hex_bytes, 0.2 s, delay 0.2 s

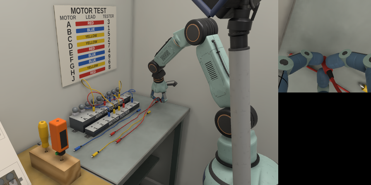R 151 535 1220, 19 95 26, -54 32 -78, 8, tips 0 -11 142, 11 4 132, -13 5 132. Base. Camera 587, 1 37 93, 100 -3 0

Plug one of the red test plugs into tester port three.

7EC8F360973F86699DFFF800800800800800800800800800800800800
